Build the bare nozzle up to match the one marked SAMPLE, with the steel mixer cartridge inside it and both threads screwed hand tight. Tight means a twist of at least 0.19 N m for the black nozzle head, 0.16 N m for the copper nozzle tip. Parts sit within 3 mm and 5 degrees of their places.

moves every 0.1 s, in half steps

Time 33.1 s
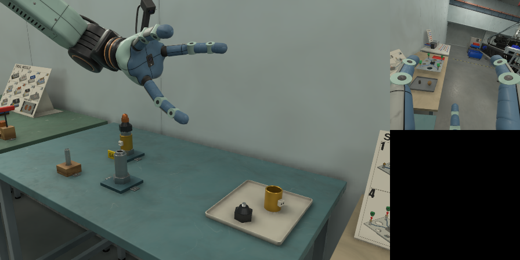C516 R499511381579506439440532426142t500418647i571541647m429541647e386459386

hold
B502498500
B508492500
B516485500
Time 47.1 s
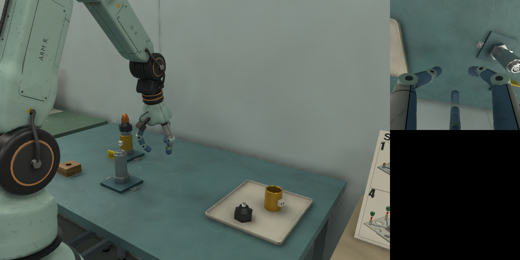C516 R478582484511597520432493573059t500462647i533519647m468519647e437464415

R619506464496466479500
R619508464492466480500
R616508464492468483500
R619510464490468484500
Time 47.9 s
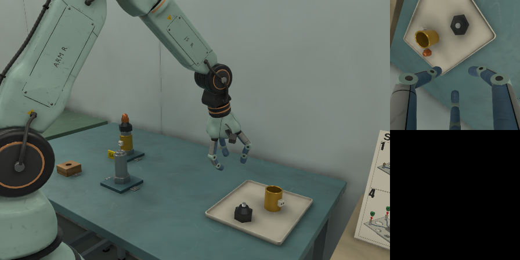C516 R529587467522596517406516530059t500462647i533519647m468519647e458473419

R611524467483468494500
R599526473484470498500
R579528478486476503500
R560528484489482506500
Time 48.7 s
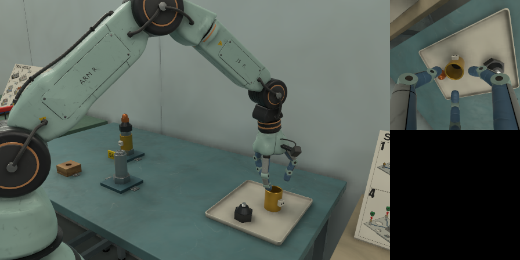C516 R556596459515599508401515499059t500462647i533519647m468519647e479489423

hold
hold
R503504500497500503500
R504510501494500508500
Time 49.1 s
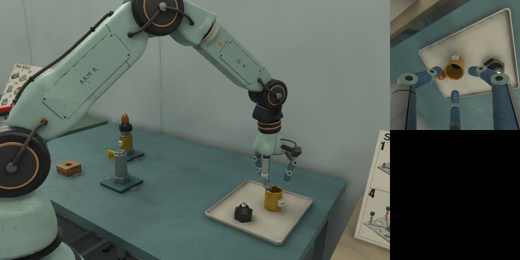C516 R556597459514599508401515498059t500462647i533519647m468519647e480489423

R507518504491500514500
R511522506491500517500
R510528504491500517500
R506530503493500513500
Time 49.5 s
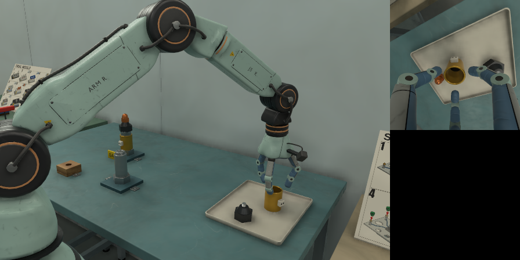C516 R557601459503600501400503497059t500462647i533519647m468519647e486498426

R503528503
R501524501t500506500i495497500m504497500
R500518500
R500512500t500506500m504497500
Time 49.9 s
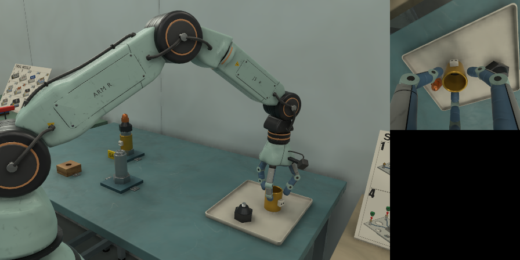C516 R557607459500600500400500497052t500467647i529517647m470517647e489502427

R500506500t500506500i495497500m504498500
Rm505498500
Rt500504499i496497499m504498499
Rt500510496i488493495m512493495
Rt500516493i481489491m519489491
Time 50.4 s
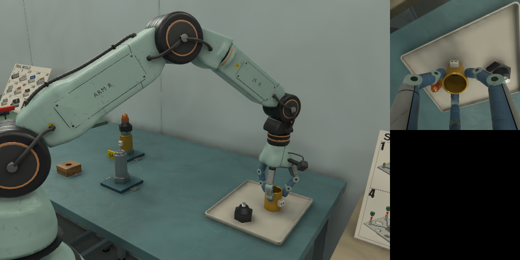C516 R558607459501600500400501497043t500471647i526515646m474515646e489502427

Rt500514494i483490492m517490492
R500498500t500515494i482490492m518489492
R500488500t500516494i480489491m520488491
R499474501500502500500i479488490
R489454503503504497500
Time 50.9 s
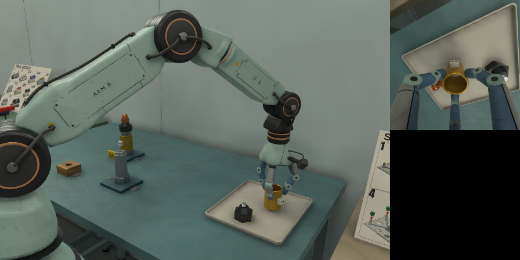C516 R557605460500600500400500498042t500472646i525515646m474515646e488501427

R473440507504504493500
R446434514507510487500
R419436523513516485500
R401444527517520483500
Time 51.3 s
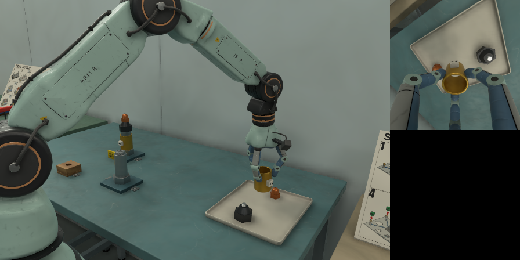C516 R547592463510599506401509506042t500472646i525515646m474515646e475486424

R392454527519526485500
R389460530521530490500
R388464532521534496500
R388470532516534504500
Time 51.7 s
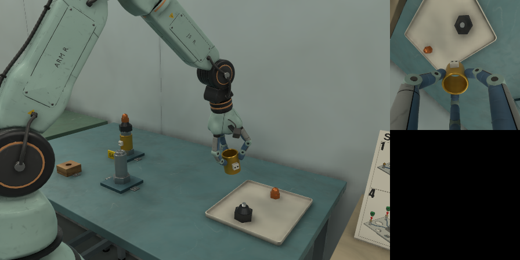C516 R524583470522596517406516529042t500472646i525515646m474515646e454471419

R387474533514534511500
R389478533511532514500
R388478534508532517500
R385480534508532517500
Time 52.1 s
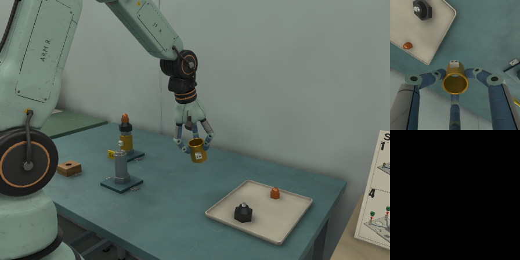C516 R499578478519596520415505553042t500472646i525515646m474515646e441465415

R385484534508534517500
R385486534507534518500
R385488534505532520500
R387492536500532520500
